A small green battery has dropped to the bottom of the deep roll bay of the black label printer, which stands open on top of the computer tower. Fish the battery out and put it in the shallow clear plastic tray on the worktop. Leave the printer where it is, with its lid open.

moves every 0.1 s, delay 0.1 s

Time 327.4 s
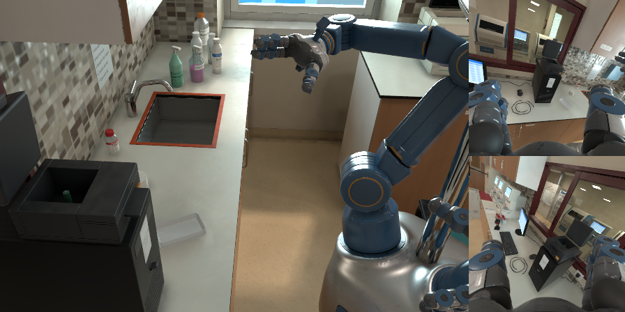C537 R528592461432507427429467563115t500428616i515570617m485570617e625587452 L573606346406507532528466590115t500572616i515429617m485429617e697627328

hold
R500498500 L500498500
R500492500e500492500 L500492500e500492500
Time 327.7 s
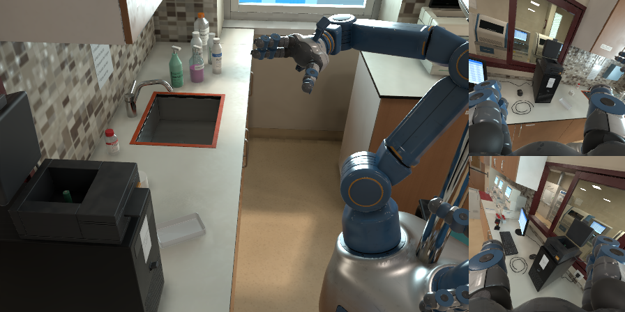C537 R528592461432507427429467563115t500428616i515570617m485570617e625587452 L573606346406507532528466590115t500572616i515429617m485429617e697627328

R500484500e500484500 L500484500e500484500
R500478500e500479500 L500478500e500479500
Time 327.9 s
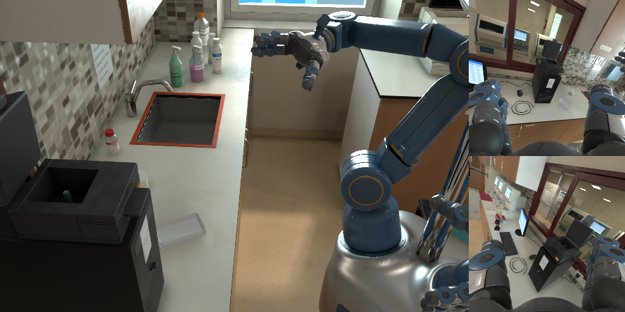C537 R528589461432507427429467563115t500428616i515570617m485570617e625586452 L573604346406507532528466590115t500572616i515429617m485429617e697626328

R500474500e500479500 L500474500e499477501
R500476500e500479500 L500476500e499478500
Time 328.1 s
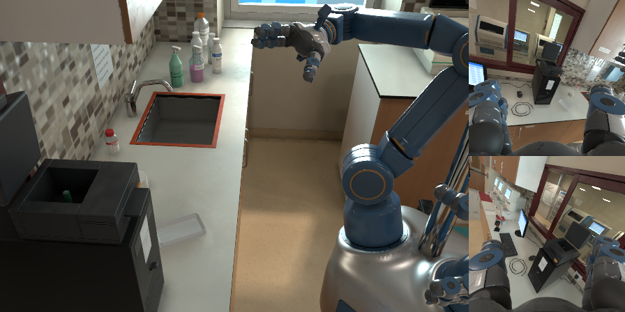C537 R528584461432507427429467563115t500428616i515570617m485570617e625581452 L573598346406507532528466590115t500572616i515429617m485429617e697621328

R500478500e500479500 L500479500e500479500
R500480500e500479500 L500480500e500479500
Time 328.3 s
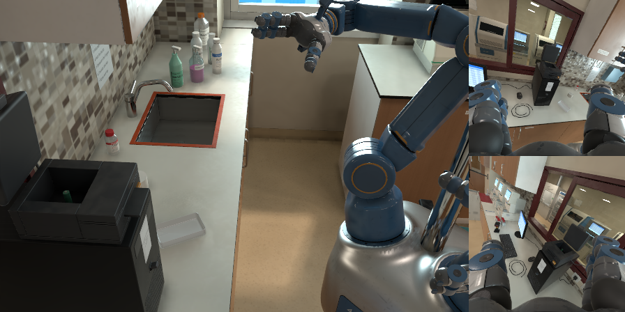C537 R528579461432507427429467563115t500428616i515570617m485570617e625577452 L573593346406507532528466590115t500572616i515429617m485429617e697616328

R500479500e500479500 L500479500e500479500
R500479500e500479500 L500479500e500479500
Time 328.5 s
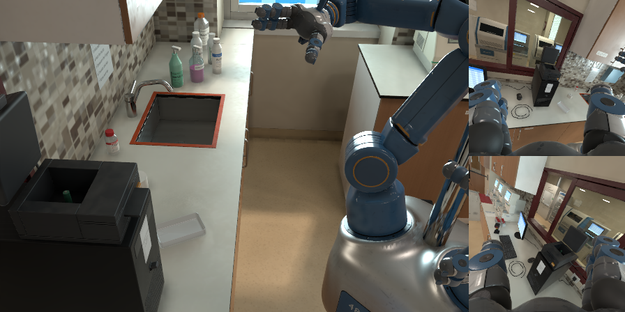C537 R528574461432507427429467563115t500428616i515570617m485570617e625572452 L573589346406507532528466590115t500572616i515429617m485429617e697611328

R500479500e500479500 L500479500e500479500
R500479500e500479500 L500479500e500479500
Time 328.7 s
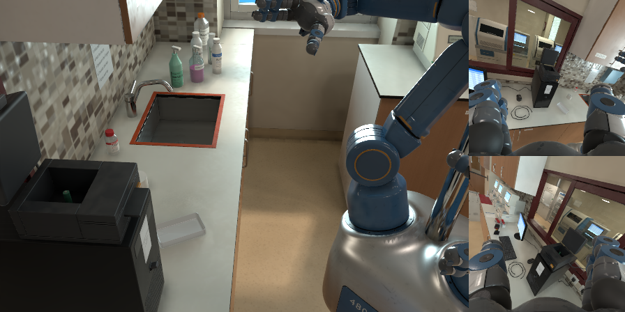C537 R528569461432507427429467563115t500428616i515570617m485570617e625567452 L573584346406507532528466590115t500572616i515429617m485429617e697607328

R500482500e500479500 L500481500e500481500
R500488500e500481501 L500487500e501485499
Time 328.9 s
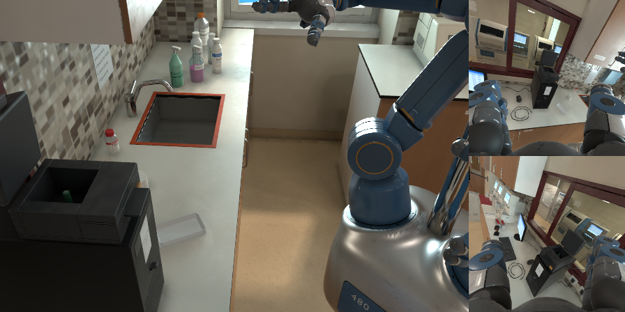C537 R528565461432507427429467563115t500428616i515570617m485570617e625563452 L573579346406507532528466590115t500572616i515429617m485429617e697602328

R500495501
hold
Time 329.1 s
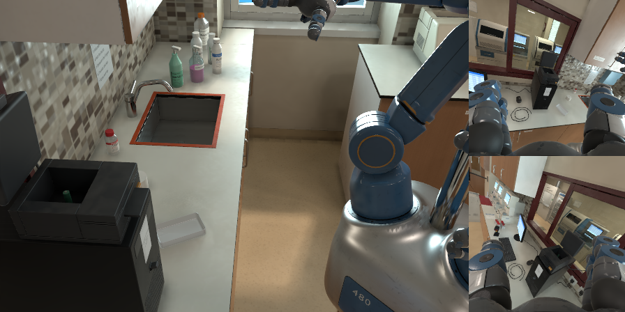C537 R528563461432507427429467563115t500428616i515570617m485570617e625558452 L573577346406507532528466590115t500572616i515429617m485429617e697599328

hold
hold
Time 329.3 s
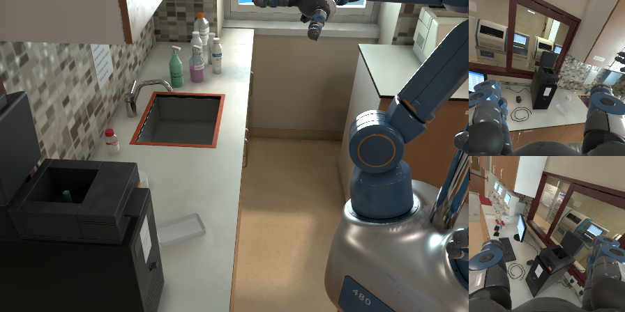C537 R528563461432507427429467563115t500428616i515570617m485570617e625558452 L573578346406507532528466590115t500572616i515429617m485429617e698598328

hold
Re503502503
Re513511515
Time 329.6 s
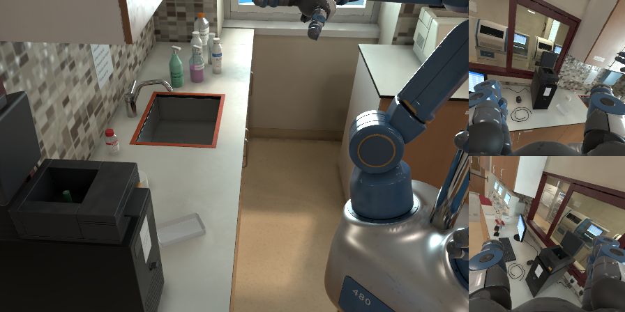C537 R528563461432507427429467563115t500428616i515570617m485570617e625558452 L573578346406507532528466590115t500572616i515429617m485429617e697598328

Re521520528
Re522525534
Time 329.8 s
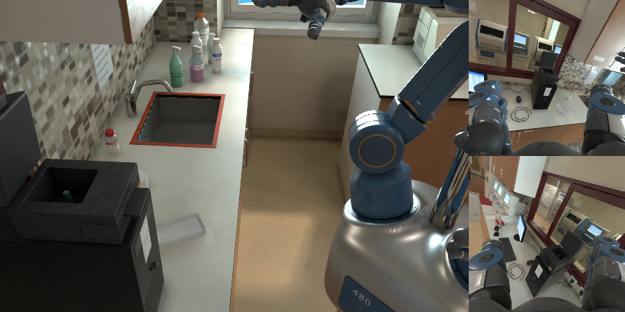C537 R528563461432507427429467563115t500428616i515570617m485570617e627560455 L573578346406507532528466590115t500572616i515429617m485429617e697598328

Re519526535
Re515527535
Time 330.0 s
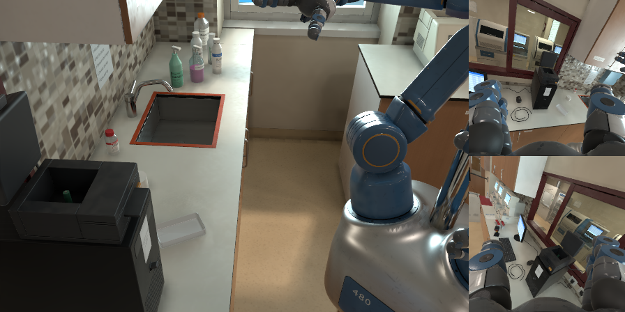C537 R528563461432507427429467562115t500428616i515570617m485570617e632565463 L573577346406507532528466590115t500572616i515429617m485429617e697598328

Re512528535
Re508529535
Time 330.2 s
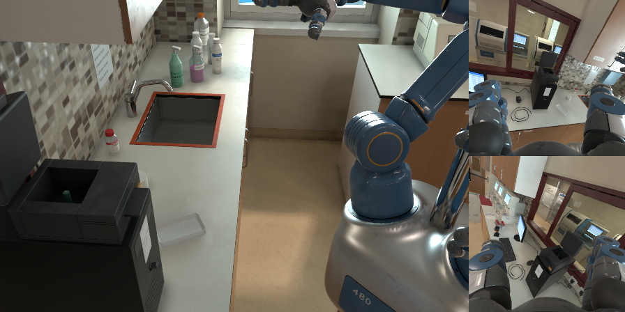C537 R528563461432507427429467563115t500428616i515570617m485570617e635571470 L573577347406507532528466590115t500572616i515429617m485429617e697598328

Re504528534
Re501528533
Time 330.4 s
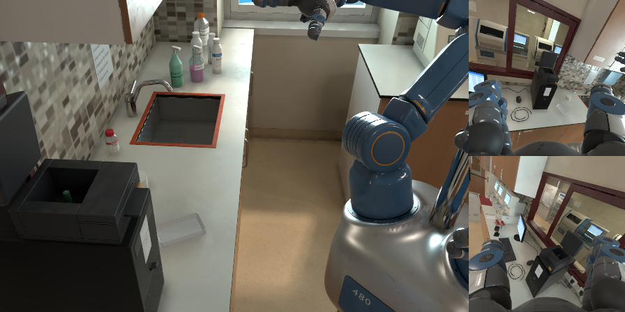C537 R528563461432507427429467562115t500428616i515570617m485570617e636578478 L573577346406507532528466590115t500572616i515429617m485429617e697598328

Re498527531
R500500499e495526530
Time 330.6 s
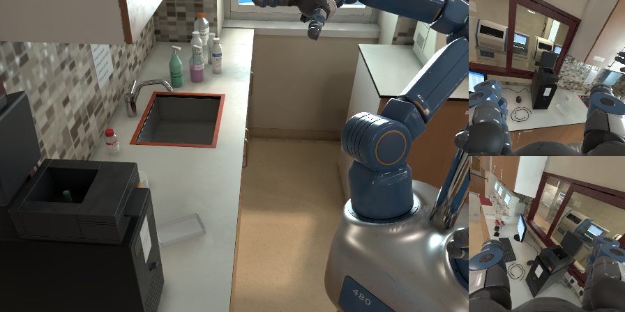C537 R528563461432507427429467563115t500428616i515570617m485570617e637584486 L573577346406507532528466590115t500572616i515429617m485429617e697598328

Re493526529
Re491526528
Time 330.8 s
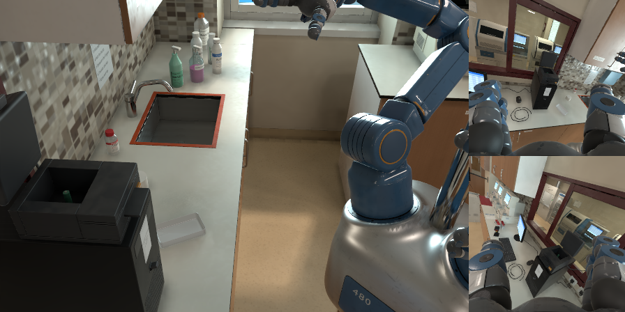C537 R528563461432507427429467563115t500428616i515570617m485570617e635590492 L573577346406507532528466590115t500572616i515429617m485429617e697598328

Re488524526
Re487523524
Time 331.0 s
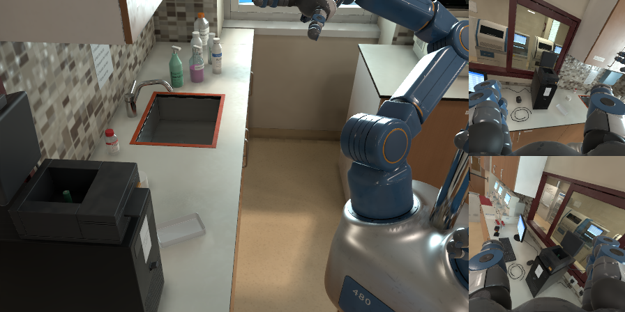C537 R528563461432507427429467563115t500428616i515570617m485570617e633595499 L573577346406507532528466590115t500572616i515429617m485429617e697598328

Re484523524
Re483522523
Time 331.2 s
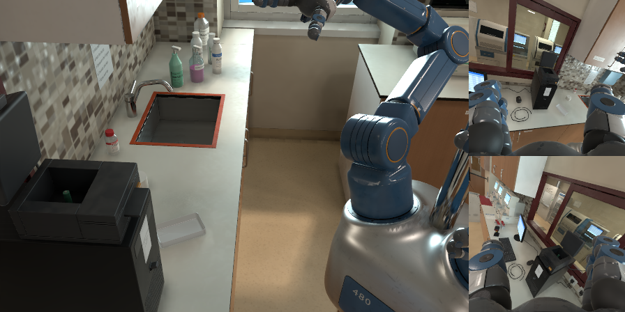C537 R528563461432507427429467563115t500428616i515570617m485570617e630600504 L573577346406507532528466590115t500572616i515429617m485429617e697598328

Re482521521
R495503498501501499500t500505500i500494500m500494500e485511514
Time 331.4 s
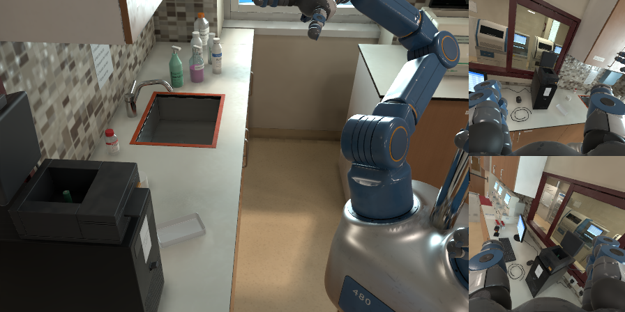C537 R528563461432507427429467563115t500428616i515570617m485570617e626605509 L573577346406507532528466590115t500572616i515429617m485429617e697598328

R488507495503502497500t500511500i500488500m500488500e493496504
R477512491505505496500t500511500e495481497
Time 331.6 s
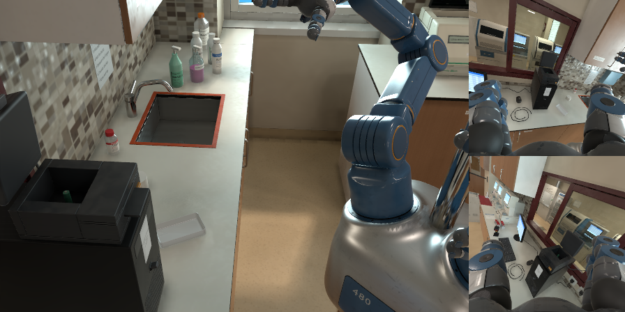C537 R527563461432507427430467563115t500429616i515570618m485570618e623608512 L573577346406507532528466590115t500572616i515429617m485429617e697598328

R467517487506507494500t500510499i500490499m500490499
R461521484507508493500t500510499i500490499m500490499
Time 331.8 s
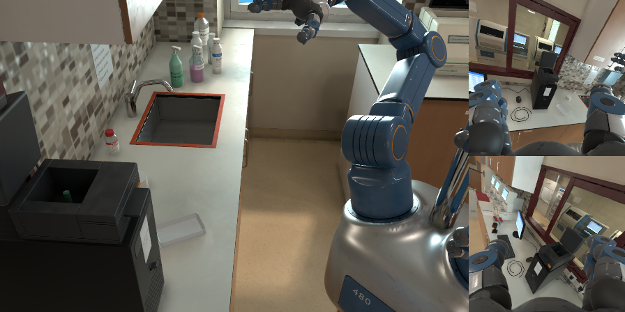C537 R523566459430512430431467564102t500437617i515561618m485561618e622605512 L573577347406507532528466590115t500572616i515429617m485429617e697598328

R458523484508509492500t500511500i500489500m500489500
R456523484509510492500t500512500i500488500m500488500
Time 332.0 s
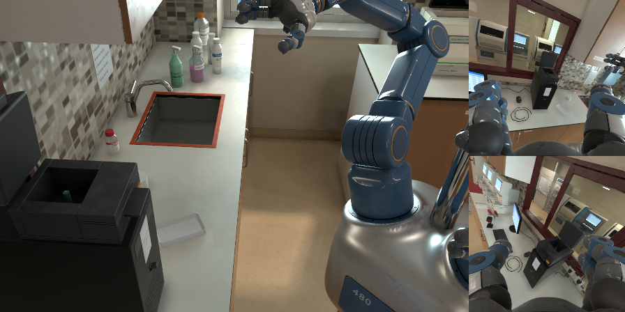C537 R514570455427520435433467566092t500442616i515556617m485556617e620596510 L573577346405507532528466590115t500572616i515429617m485429617e697598328

R457523484509510492500t500512500i500488500m500488500
R457524483508509492500t500511500i500488500m500488500 L500500500
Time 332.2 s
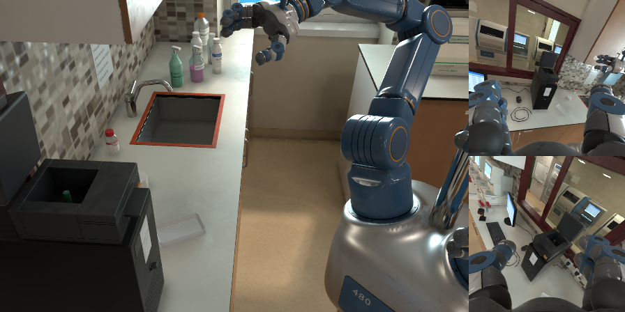C537 R505575452424528442435466569080t500448616i515550617m485550617e616585505 L573577346405507532528466590115t500572616i515429617m485429617e697598328

R457524483508509493500t500512500i500488500m500488500
R456523484509510493500t500512500i500488500m500488500
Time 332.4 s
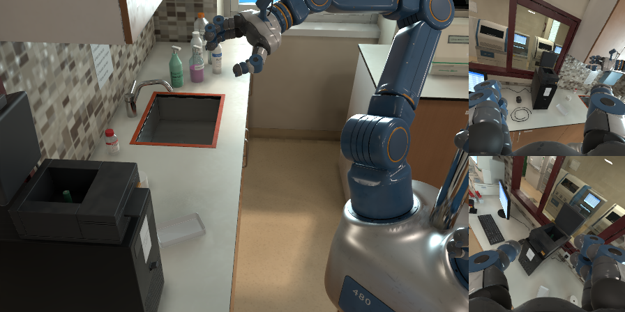C537 R496580448422536449438466570067t500454616i515544617m485544617e610574499 L573577346405507532528466590115t500572616i515429617m485429617e697598328

R456523484509510492500t500512500i500488500m500488500
R457523484509510492500t500513500i500488500m500488500
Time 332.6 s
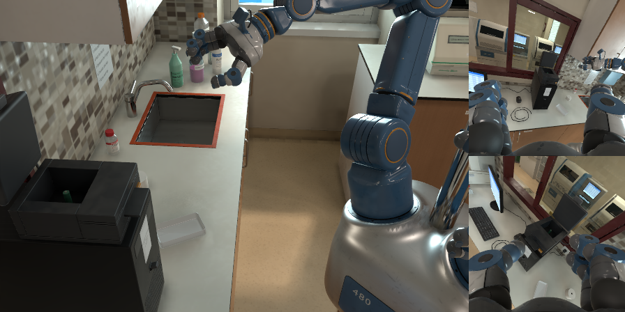C537 R486585444421544457441464572055t500460616i515538618m485538618e603563491 L573577347405507532528466590115t500572616i515429617m485429617e698598328

R457523484508510493500t500511500i500490500m500490500
R456524484508509493500t500506498i500496499m500496499
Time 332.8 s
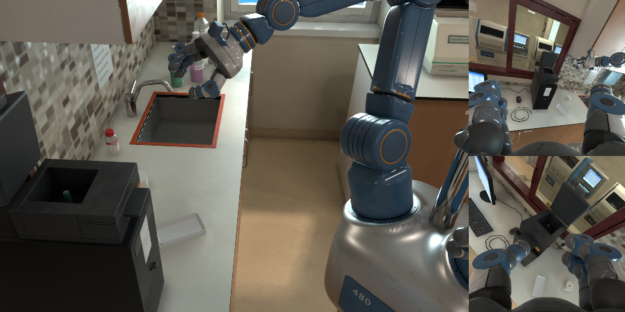C537 R477590440421551466444462574042t500467616i515531618m485531618e593554480 L573577346405507532528466590115t500572616i515429617m485429617e698598328

R456525485509509492500t500503500i500497500m500497500e446484460
R456526485508509492500t500502499i500498499m500498499e444493469
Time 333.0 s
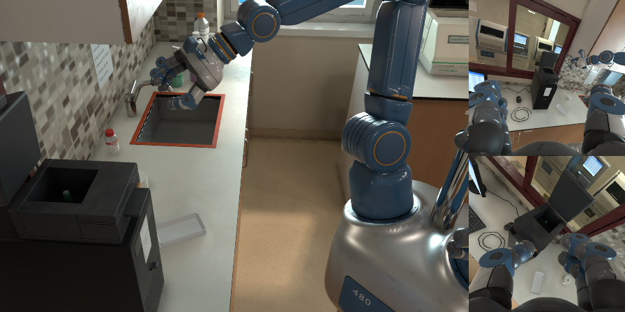C537 R468596436422557475447461575032t500473616i515527618m485527618e583548470 L573577346405507532528466590115t500572616i515429617m485429617e698598328

R457527485508509492500t500508497i500493498m500493498e441502481
R458527487508510492500t500502500i500497500m500497500
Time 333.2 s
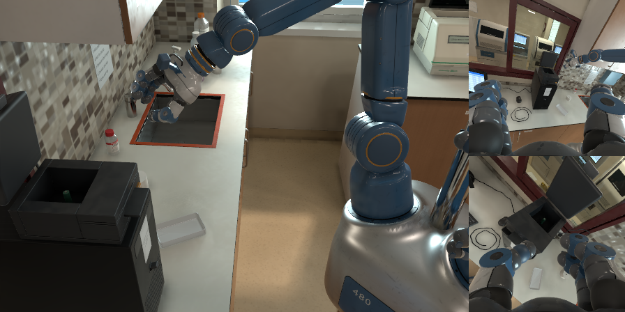C537 R458601432424563484449459576031t500473616i515526617m485526617e571547463 L573577346405507532528466590115t500572616i515429617m485429617e698598328

R457525488508510493500t500503499i500497499m500497499
R457525488507508492500t500506498i500494498m500494498
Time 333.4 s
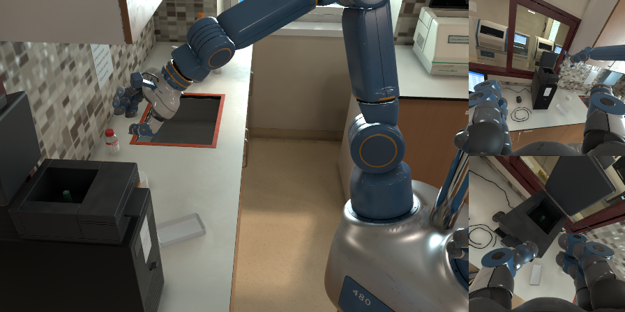C537 R449608429428569493452457577023t500477614i515523616m485523616e557549461 L573578346405507532528466590115t500572616i515429617m485429617e698598328

R457526488506506490500t500500501i500499500m500499500
R458528488505503487500t500504499i500497499m500497499
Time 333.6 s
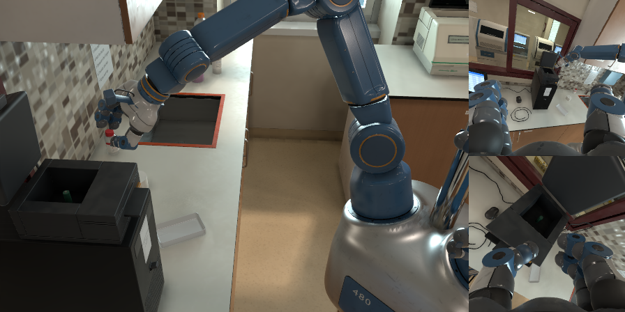C537 R440613426432573501454456577022t500478614i515522616m485522616e542555461 L573577346405507532528466590115t500572616i515429617m485429617e698598328

R459530489503501485500t500498501i500502501m500502501
R462531492502500485500t500497501i500502501m500502501
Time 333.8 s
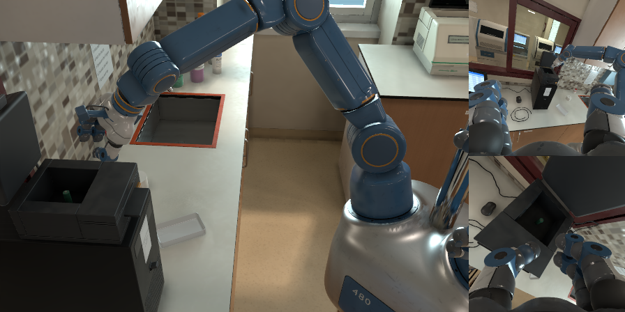C537 R430619423440580506452458577019t500479614i515521616m485521616e528563459 L573577347405507532528466590115t500572616i515429617m485429617e698598328

R466531495502500485500
R474527497501500488500
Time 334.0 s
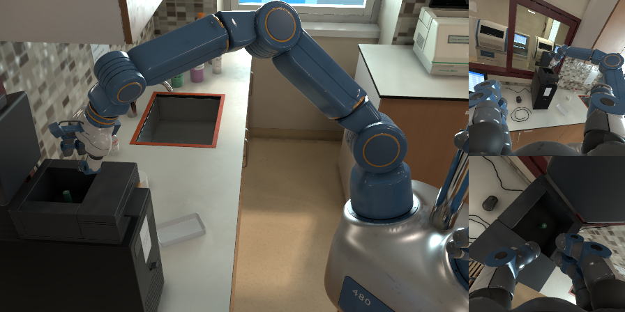C537 R422626421450586508447462576020t500479615i515521616m485521616e516574455 L573577346405507532528466590115t500572616i515429617m485429617e698598328

R483520500501500493500i500501501m500501501
R492510502501500497500
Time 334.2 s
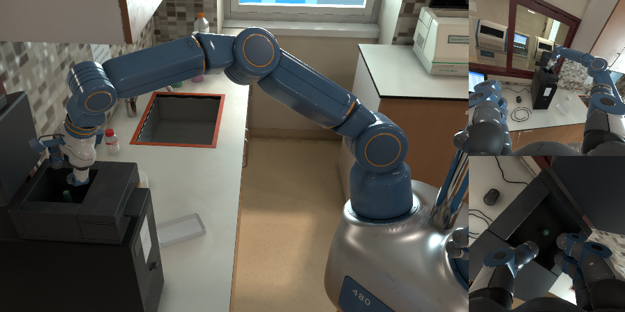C537 R415633420459591509443467576023t500477615i515522617m485522617e508584449 L572578346405507532528466590115t500572616i515429617m485429617e698598328

R498503501500500499500
hold
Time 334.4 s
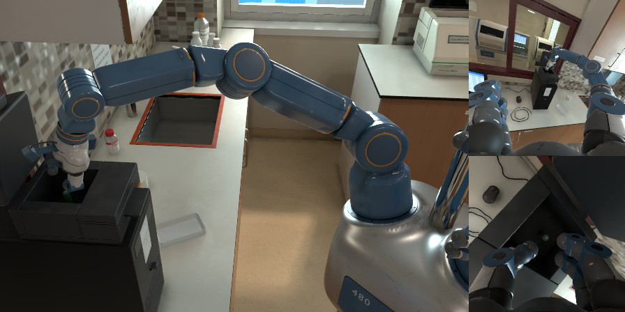C537 R413635420462592510442468575024t500476615i515523617m485523617e505589446 L572578346405507532528466590115t500572616i515429617m485429617e697598328

hold
hold
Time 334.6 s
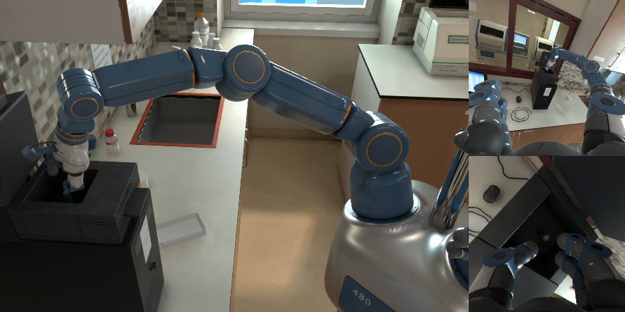C537 R413635420462592509442469575024t500476615i515523618m485523618e505589446 L573577346406507532528466590115t500572616i515429617m485429617e697598328

hold
R498505502499500499500
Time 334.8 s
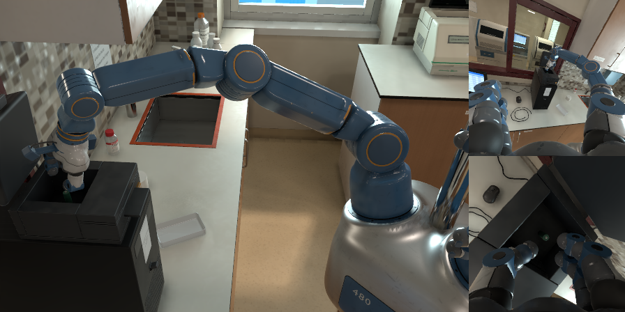C537 R413635420462592509442469575024t500476615i515523618m485523618e505589446 L573577346406507532528466590115t500572616i515429617m485429617e697598328

R497510504499500498500
R495514505499500497500
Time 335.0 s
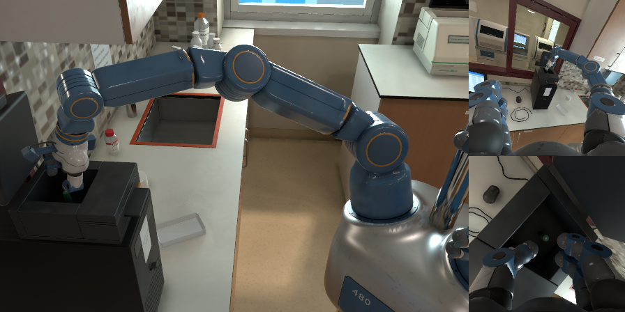C537 R413636421463592509442469576024t500476615i515523618m485523618e505590446 L573577346406507532528466590115t500572616i515429617m485429617e697598328

R494515504498500497500
R495516503498500497500
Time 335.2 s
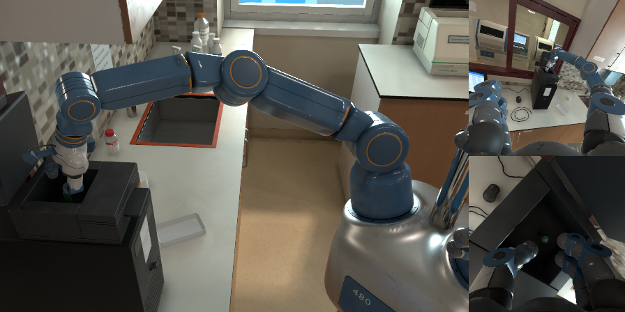C537 R412639422465593508441471576024t500476615i515523618m485523618e503593445 L573577346406507532528466590115t500572616i515429617m485429617e697598328

R497516503498500497500
R499516502498500497500
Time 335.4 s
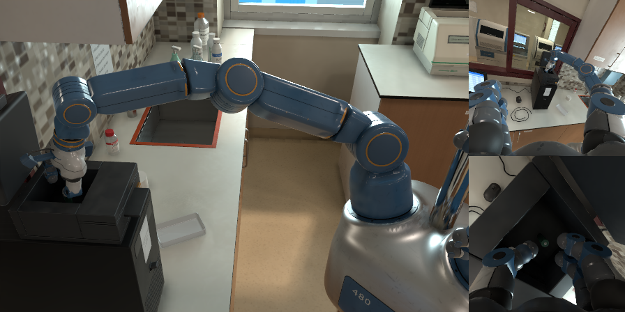C537 R410643422467594507441474576024t500476615i515523618m485523618e502596444 L573577346406507532528466590115t500572616i515429617m485429617e697598328

R500515501499500497500
R500514501
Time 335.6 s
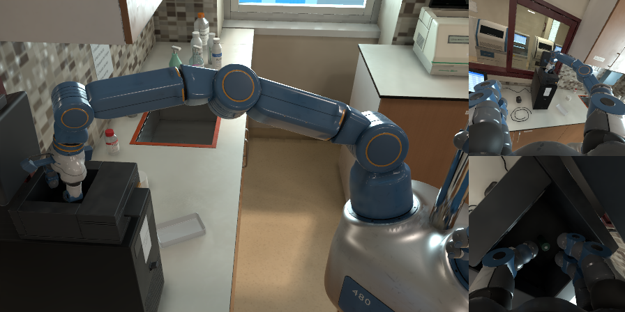C537 R410646423469595505440476577024t500476615i515523618m485523618e501599443 L573577346406507532528466590115t500572616i515429617m485429617e697598328

R500513500
R500507500
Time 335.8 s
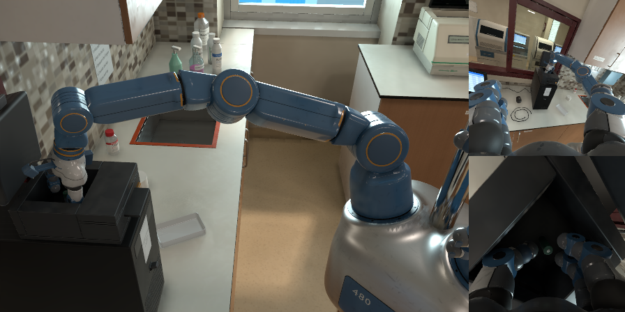C537 R410650423471596505440477577024t500476615i515523618m485523618e500601443 L573577346406507532528466590115t500572616i515429617m485429617e697598328

R501502500499500500500
hold
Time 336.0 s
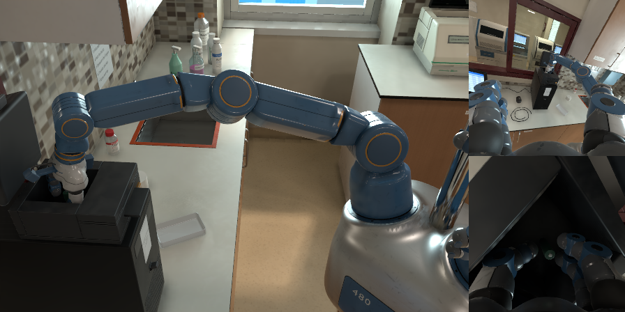C537 R410652423471595505440477577024t500476615i515523618m485523618e500601443 L573577346406507532528466590115t500572616i515429617m485429617e697598328

R500499501500500500500t500504501i500495500m500495500
R500499500
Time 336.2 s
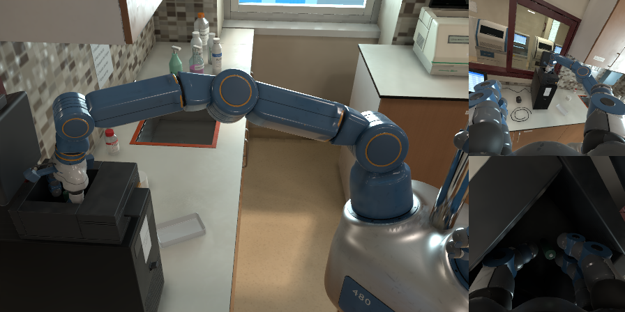C537 R410652423471596504440478577024t500476615i515523618m485523618e500601444 L573577346406507532528466590115t500572616i515429617m485429617e697598328

Ri500494500m500494500
Rt500505500i500494500m500494500
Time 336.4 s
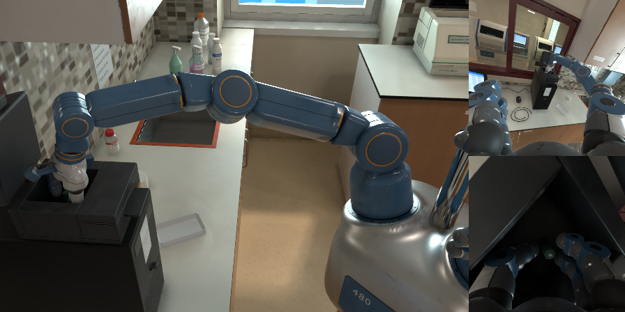C537 R410652423471596505440478577020t500478616i515521618m485521618e500601443 L573577346406507532528466590115t500572616i515429617m485429617e697598328

Rt500506500i500494500m500494500
Rt500506500i500493502m500493502
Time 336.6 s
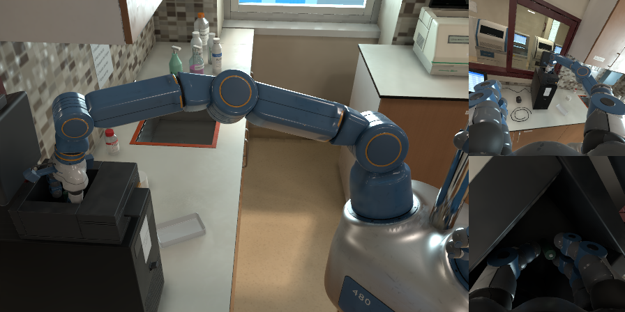C537 R410652423471596505440478577015t500480616i515518618m485518618e500601443 L573577346406507532528466590115t500572616i515429617m485429617e697598328

Rt500502499i500497499m500497499
Rt500504498i500496498m500496498
